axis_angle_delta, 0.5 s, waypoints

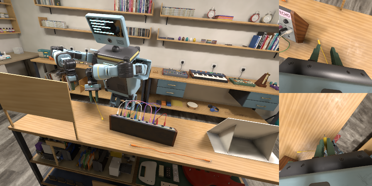R 390 -204 210, -3 -7 -100, -51 -86 7, 11. L 404 23 177, 27 25 -93, 32 -93 -16, 34. Base. Camera 1052 651 719, -82 -33 -47, -41 91 8

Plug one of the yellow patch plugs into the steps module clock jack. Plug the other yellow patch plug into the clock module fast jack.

right position: 0.0 0.0 0.0; rotation: -0.87 0.50 -0.01 0.1; gripper: 0.0
left position: -1.2 5.4 -12.3; rotation: 0.18 -0.67 0.72 33.6
base: 0.0 0.0 0.0
